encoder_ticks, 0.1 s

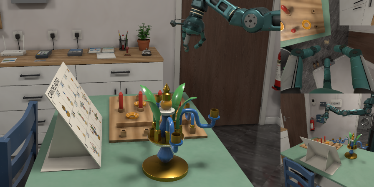R joints -7 78 39 21 -107 76, 739 71 296, 41 -25 -87, 31 -86 40, 43, tips 0 -30 152, 26 15 152, -25 15 153. Torso joints 716. Base. Camera -330 1125 571, 77 -55 -32, -59 -81 -1
1972,2938,2497,2289,833,2909,43,0,-30,152,26,15,152,-25,15,153,716,0,0,2048

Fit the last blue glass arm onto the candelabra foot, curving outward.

1957,2929,2503,2253,822,2808,43,0,-30,153,26,15,152,-25,15,152,716,0,0,2048
